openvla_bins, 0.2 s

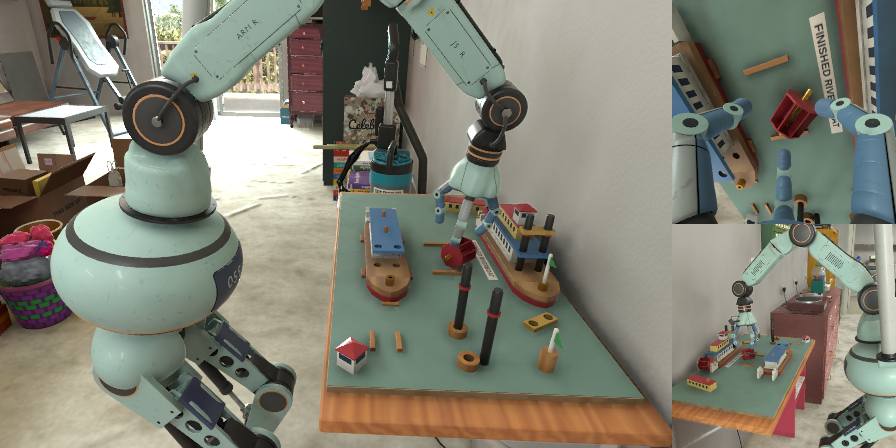R 245 9 861, -13 84 53, 63 48 -61, 75, tips 0 -46 147, 39 23 147, -39 23 147. Base. Camera 451, 1 -91 -42

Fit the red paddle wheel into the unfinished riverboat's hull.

127 137 132 128 128 128 135 128 128 128 128 128 128 128 128 128 128 128 128
